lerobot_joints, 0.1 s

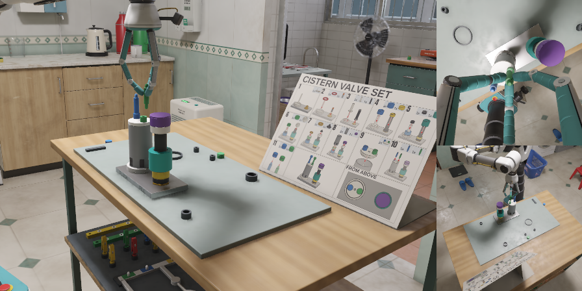R joints 62 105 -50 119 -80 96 4, 309 -453 1038, 1 -1 -100, -97 -24 0, 7, tips 0 -11 199, 10 6 199, -7 4 199. Torso joints 348. Base. Camera -410 -1215 1240, 76 57 -31, 60 -80 3
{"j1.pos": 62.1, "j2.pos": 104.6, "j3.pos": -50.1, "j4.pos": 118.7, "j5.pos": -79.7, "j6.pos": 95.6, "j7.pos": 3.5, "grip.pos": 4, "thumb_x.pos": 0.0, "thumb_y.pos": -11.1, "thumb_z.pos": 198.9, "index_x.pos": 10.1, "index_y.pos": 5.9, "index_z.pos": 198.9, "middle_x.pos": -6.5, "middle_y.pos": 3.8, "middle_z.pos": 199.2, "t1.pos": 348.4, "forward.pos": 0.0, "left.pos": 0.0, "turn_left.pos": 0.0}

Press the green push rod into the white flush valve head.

{"j1.pos": 62.8, "j2.pos": 105.5, "j3.pos": -52.9, "j4.pos": 119.5, "j5.pos": -79.7, "j6.pos": 94.0, "j7.pos": 3.2, "grip.pos": 0, "thumb_x.pos": 0.0, "thumb_y.pos": -2.2, "thumb_z.pos": 196.4, "index_x.pos": -2.9, "index_y.pos": -2.0, "index_z.pos": 193.9, "middle_x.pos": 5.5, "middle_y.pos": -2.8, "middle_z.pos": 194.6, "t1.pos": 349.2, "forward.pos": 0.0, "left.pos": 0.0, "turn_left.pos": 0.0}
